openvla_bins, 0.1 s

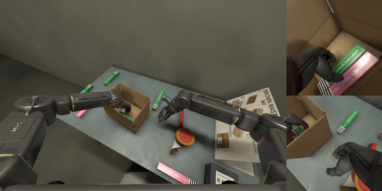R 91 138 608, -53 83 20, 12 -16 98, 40, tips 13 13 105, 18 65 105, 4 65 105, -10 66 102, -23 68 91. L -125 127 734, -19 81 56, -61 35 -71, 51, tips 13 -8 105, 18 -71 105, 4 -71 106, -10 -71 102, -23 -72 92. Base. Head 0 50. Camera 704, 0 -64 -77

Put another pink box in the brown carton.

128 128 128 128 128 128 124 128 128 128 128 128 128 128 128 128 128 128 128 128 128 128 129 117 118 128 128 128 178 128 128 128 128 128 128 128 128 128 128 128 128 128 128 128 128 128 128 128 128
